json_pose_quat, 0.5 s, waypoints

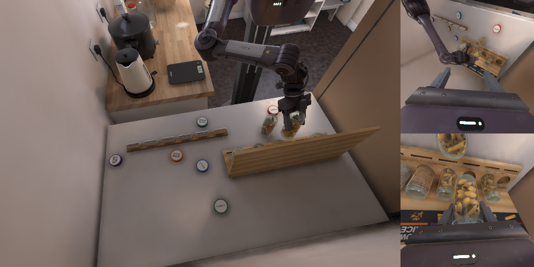R 601 -42 204, 51 18 -84, -32 95 0, 58. L 333 68 542, 47 -45 -76, -9 83 -54, 80. Base. Camera 971 -427 862, -50 1 -87, 10 99 -4
{"right": {"position": [0.601, -0.042, 0.204], "rotation": [0.278, -0.155, 0.947, 0.048], "gripper": 0.058}, "left": {"position": [0.333, 0.068, 0.542], "rotation": [0.218, -0.111, 0.933, -0.265], "gripper": 0.080}, "base": [0.000, 0.000, 0.000]}

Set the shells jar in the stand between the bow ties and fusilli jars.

{"right": {"position": [0.647, -0.012, 0.128], "rotation": [0.256, -0.065, 0.964, 0.020], "gripper": 0.049}, "left": {"position": [0.333, 0.069, 0.543]}}
